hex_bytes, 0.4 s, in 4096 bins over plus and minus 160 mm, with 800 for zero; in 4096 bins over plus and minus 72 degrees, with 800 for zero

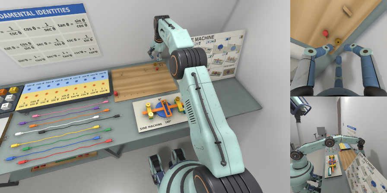R 80 554 700, -2 99 15, -36 -15 92, 34, tips 0 -25 147, 22 12 146, -21 13 147. Base. Camera 635, 0 84 55, 100 0 0

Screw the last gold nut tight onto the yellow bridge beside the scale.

8008188A97FD8007D5C1A800800800800800800800800800800800800
